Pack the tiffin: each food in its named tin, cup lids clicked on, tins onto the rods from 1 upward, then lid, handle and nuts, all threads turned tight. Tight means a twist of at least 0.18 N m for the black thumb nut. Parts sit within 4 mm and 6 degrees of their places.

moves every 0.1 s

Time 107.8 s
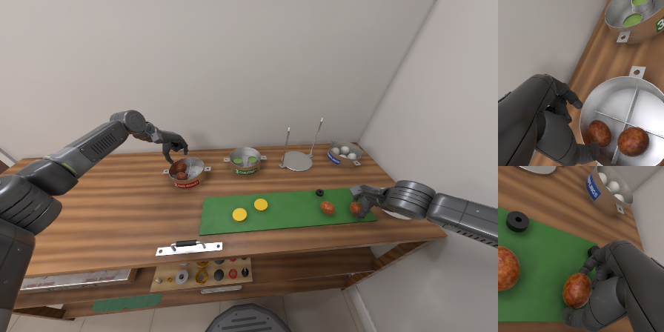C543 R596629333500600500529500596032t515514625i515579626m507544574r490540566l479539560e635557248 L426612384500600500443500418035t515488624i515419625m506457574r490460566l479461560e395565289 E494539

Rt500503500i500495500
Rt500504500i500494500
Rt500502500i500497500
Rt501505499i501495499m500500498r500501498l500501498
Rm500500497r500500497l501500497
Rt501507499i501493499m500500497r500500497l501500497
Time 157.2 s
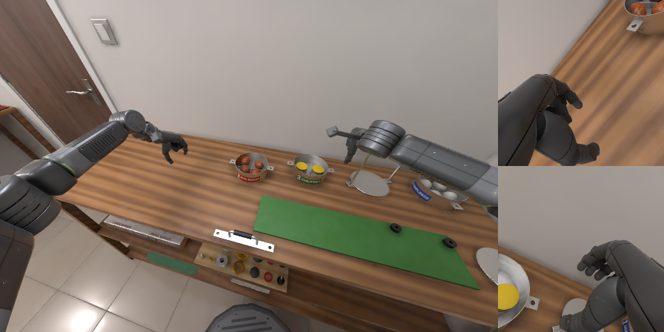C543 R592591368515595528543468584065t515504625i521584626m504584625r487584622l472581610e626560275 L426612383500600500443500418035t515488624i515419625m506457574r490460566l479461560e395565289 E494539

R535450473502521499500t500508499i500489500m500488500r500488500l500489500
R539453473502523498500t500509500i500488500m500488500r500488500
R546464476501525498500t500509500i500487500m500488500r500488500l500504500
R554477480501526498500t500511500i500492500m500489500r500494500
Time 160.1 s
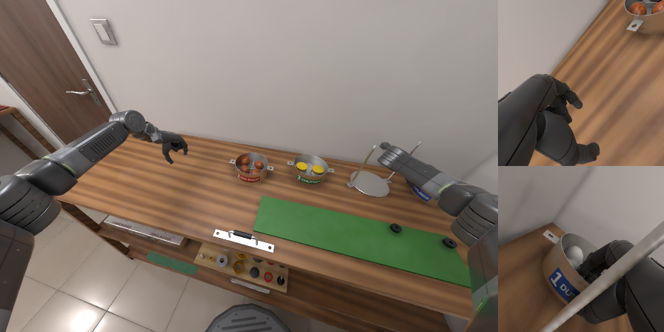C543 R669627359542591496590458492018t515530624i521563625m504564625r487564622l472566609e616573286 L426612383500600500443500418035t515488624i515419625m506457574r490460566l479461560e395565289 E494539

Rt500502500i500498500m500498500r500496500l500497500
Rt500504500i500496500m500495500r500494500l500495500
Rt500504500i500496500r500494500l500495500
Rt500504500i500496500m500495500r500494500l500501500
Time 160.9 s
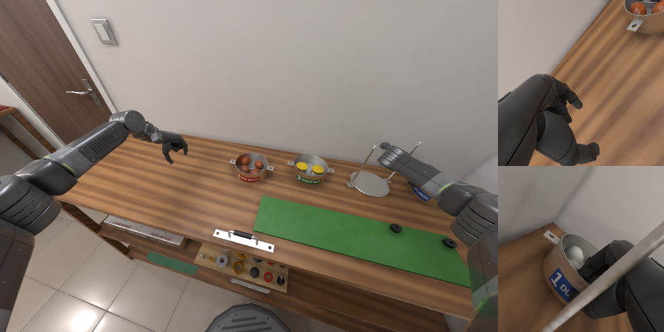C543 R669627359542591496591458492004t515535625i521555626m504553625r487553622l472565609e616573286 L426612383500600500443500418035t515488624i515419625m506457574r490460566l479461560e395565289 E494539

Rt500499500i500495500
Rt502518494i499493497m500497498r501497499l500498500
Rt504533486i499486493m501495496r501495498
Rt506542476i499480488m501492494r501494497l501497499
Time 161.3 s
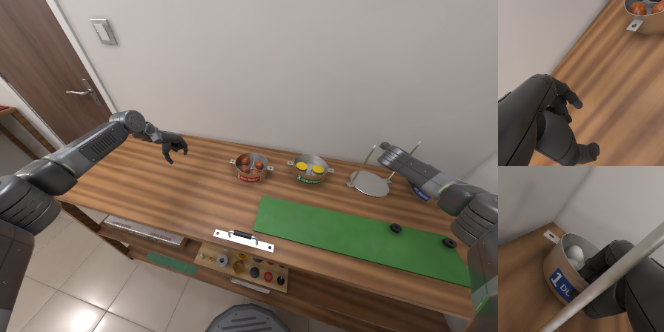C543 R669627359541591496591459492000t516539624i521553625m504549624r487552622l472563610e615573286 L426612383500600500443500418035t515488624i515419625m506457574r490460566l479461560e395565289 E494539

R499497499t505536480i499482490m501493496r501493497l501497499
R499491498t504536480i499479490m500492496
R499485498t504536479i500477489m500491495r501493497
R499482499t503533482i500478490m500492496
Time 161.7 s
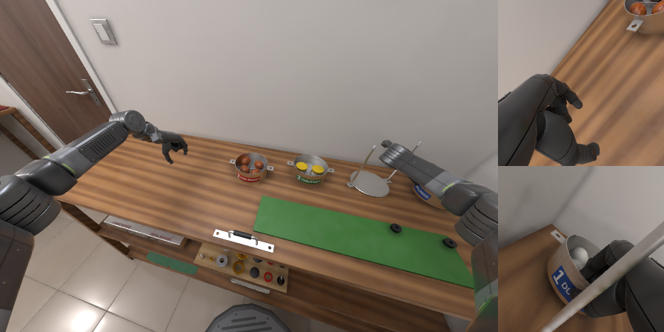C543 R669624359541591497591459492000t516540623i520554625m504549623r487550622l473561609e616572286 L426612383500600500443500418035t515488624i515419625m506457574r490460566l479461560e394565289 E494539

R499482499t502527487i500482492m501495498r501496498
R499488499t502531484i499480491m500494497r501495498
Rt502536480i496479489m500493496r501494497
R499497499t501538478
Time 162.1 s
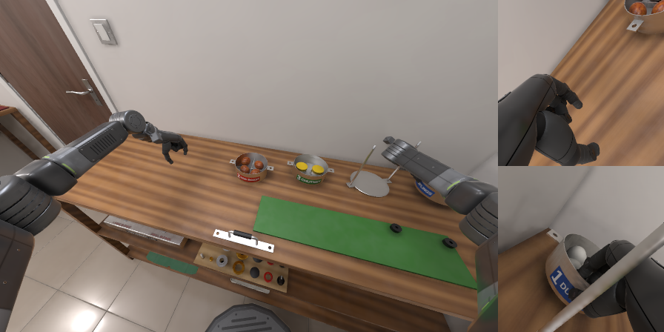C543 R669621359541591497591459492000t518540624i522553625m503548624r487550622l473561609e617571285 L426612383500600500443500418035t515488624i515419625m506457574r490460566l479461560e394565289 E494539

Ri496478488m501493495
hold
R499497498500500498500
R499492498
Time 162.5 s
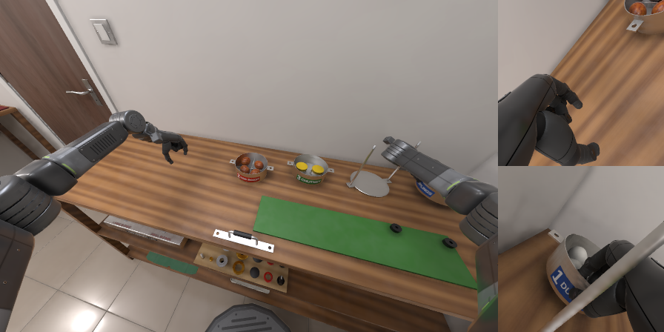C543 R669621359542591497590458492000t518540623i522554625m503549623r487550622l473561609e617571285 L426612383500600500443500418035t515488624i515419625m506457574r490460566l479461560e394565289 E494539

R499485498t501536479m502492496
R498475499
R499467499
R499463499
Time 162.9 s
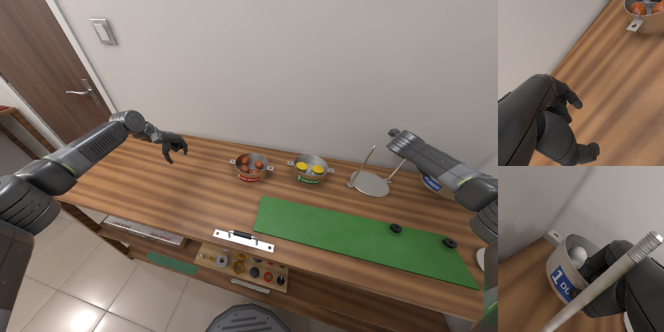C543 R669610359542591497590458492000t518540623i522554625m504548624r487550622l473561609e619568284 L426612383500600500443500418035t515488624i515419625m506457574r490460566l479461560e394565289 E494539

R499463499e503484499
R498469499e502486500
R499475498t500536479i497477488r501494497e501492500
R499484498
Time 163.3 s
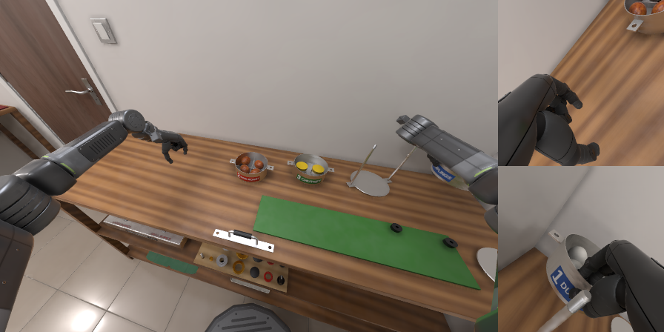C543 R669598359542591497590458492000t517540623i522554625m504548624r487550622l473561609e620562283 L426611383500600500443500418035t515488624i515419625m506457574r490460566l479461560e394565289 E494539

R499492499
hold
hold
Rt499536480m501492495r502493497
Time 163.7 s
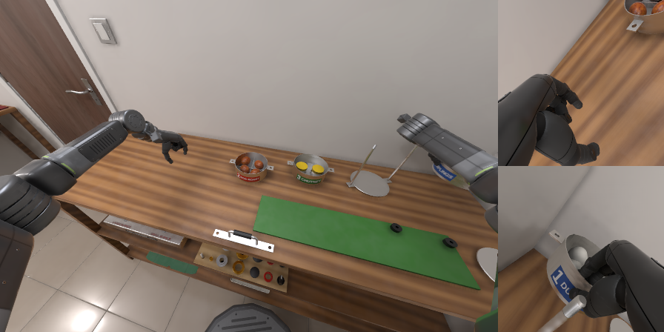C543 R669598359542591497590458492000t517540623i521554625m504548624r487550622l473561609e620562283 L426611383500600500443500418035t515488624i515419625m506457574r490460566l479461560e394565289 E494539

hold
R498496498
hold
hold
hold
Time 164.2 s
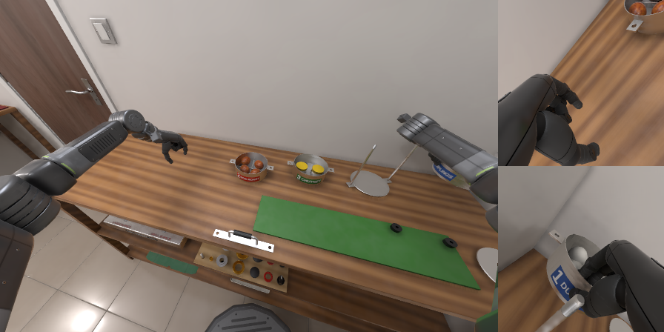C543 R669598359542591497590458492000t517540623i521554625m504548624r488549622l473561609e620561283 L426611383500600500443500418035t515488624i515419625m506457574r490460566l479461560e394565289 E494539

B498504500
B492515499
R497496498 B484528499
Rt498536480 B479536498
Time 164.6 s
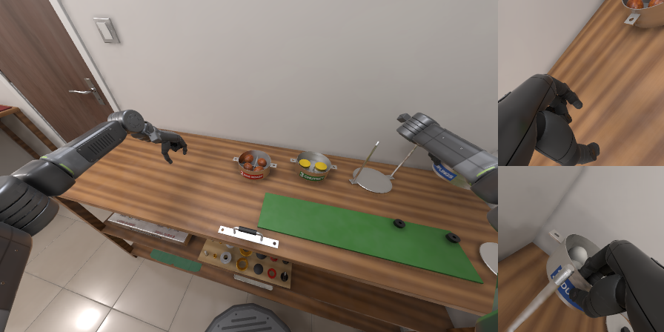C543 R667598358542591496591458492000t517540623i521554625m504548624r488550622l473561609e620561282 L425611382500600500443499418035t515488624i515419625m506457574r490460566l479461560e394565288 E494539

R494492495500500499500 B479536498
B485526499
hold
hold
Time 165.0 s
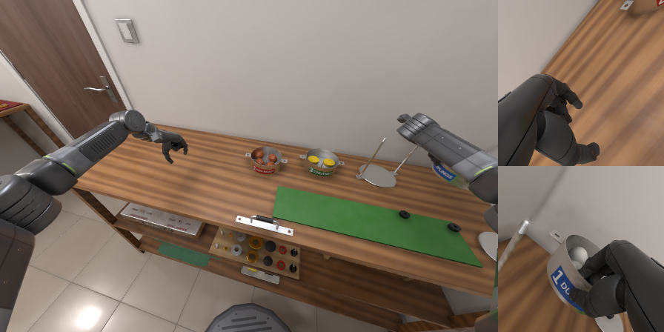C542 R670596360542591497590458492000t517540623i521554625m504548624r488549622l473561609e623562285 L427612384501600500443501418035t515488624i515419625m506457574r490460566l479461560e397565291 E494539

hold
hold
hold
hold
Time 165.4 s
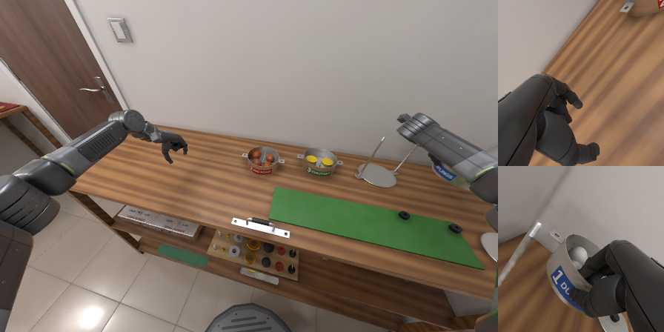C543 R668598359541591496591458492000t517540624i521554625m504548624r488549622l473561609e620561282 L425611383500600500443500418035t515488624i515419625m506457574r490460566l479461560e394565288 E494539

Rt497536480
hold
hold
hold
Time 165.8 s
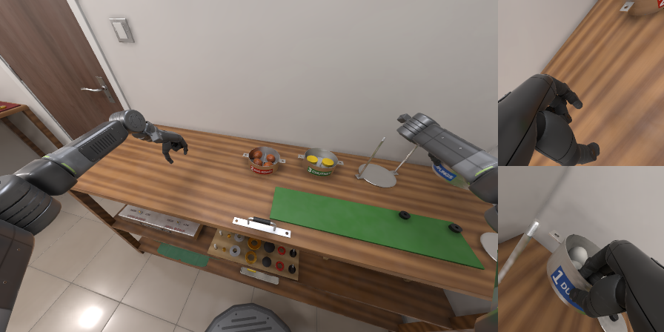C543 R669598359541591496591458492000t516540624i521554625m504548624r488549622l473561609e620562283 L426612383500600500443500418035t515488624i515419625m506457574r490460566l479461560e394565289 E494539

R498489498500496499500
R496480497500491499500
R496474497500487499500
R497474498500484500500
